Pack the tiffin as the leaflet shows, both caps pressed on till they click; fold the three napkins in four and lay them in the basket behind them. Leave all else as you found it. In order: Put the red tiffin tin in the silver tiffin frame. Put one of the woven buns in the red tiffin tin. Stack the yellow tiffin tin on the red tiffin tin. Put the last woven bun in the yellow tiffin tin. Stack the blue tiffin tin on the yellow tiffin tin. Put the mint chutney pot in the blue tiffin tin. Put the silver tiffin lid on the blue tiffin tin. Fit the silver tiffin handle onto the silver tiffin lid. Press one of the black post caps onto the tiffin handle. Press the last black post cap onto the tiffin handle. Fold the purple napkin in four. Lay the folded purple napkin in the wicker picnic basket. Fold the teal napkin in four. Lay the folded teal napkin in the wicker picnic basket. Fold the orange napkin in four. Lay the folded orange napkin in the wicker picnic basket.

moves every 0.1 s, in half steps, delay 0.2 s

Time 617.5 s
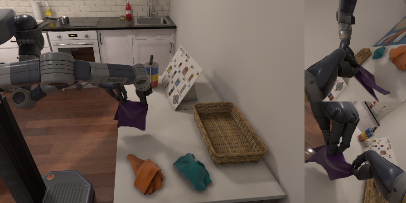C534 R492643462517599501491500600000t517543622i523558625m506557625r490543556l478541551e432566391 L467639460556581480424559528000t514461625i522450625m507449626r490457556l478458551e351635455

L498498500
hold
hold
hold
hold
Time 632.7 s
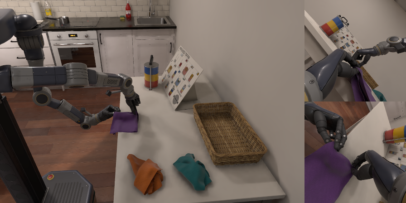C534 R477684497532590470492535594000t517543623i523558625m506557625r490543556l478541551e428592431 L451685498577472442451532419000t514461625i522451625m507450626r490457556l478458551e350655494

L496498500t500501499i501495500m500495500l501502506e509498491
L496498500t500510500i500488500m500489500r500500502
Lt500505500i500494500m500495500r500500503l500501502
Lt500508500i500492500m500493500r501500504
L496496500r500500505l500500501
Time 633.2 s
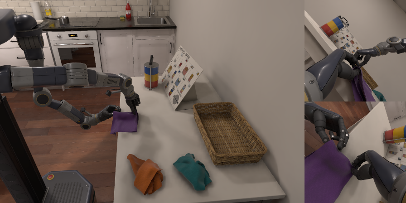C534 R477684497532590470492535594000t517543623i523558625m506557625r490543556l478541551e428592431 L451685498577472442451532419007t515464624i524442625m506442625r490460562l479461558e351655491

L490498501t500505500i500496500m500495500r500500505
L486498503t500504500i500496500m500496500r500499505
L482496500t500504500r500499501
L480496498m500498500r500500499
L480498498504502500500i500499500r500500498
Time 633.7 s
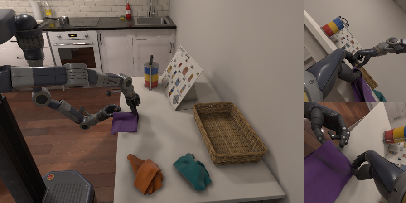C534 R477684497532590470492535594000t517543623i523558625m506557625r490543556l478541551e428592431 L449685498577472442451533419026t515473624i524433625m506433625r490460569l478461560e349655491

L480496500508500499500i500499500m500499500r500500498
L480496500510500499500m500499500
L482498498510500501500t500501500i500499500m500499500
L482498500510500501500
L480498500508500501500t500501500i500499500m500499500
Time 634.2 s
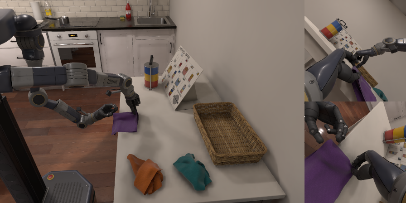C534 R477684497532590470492535594000t517543623i523558625m506557625r490543556l478541551e428592431 L444685499577476441451537421029t515475624i524431625m506431625r490460566l478461559e346654490

L480498500508500501500
L480498500510500501500
L482498498508502501500
L486498499506502501500t501501500
L490498499506500499500
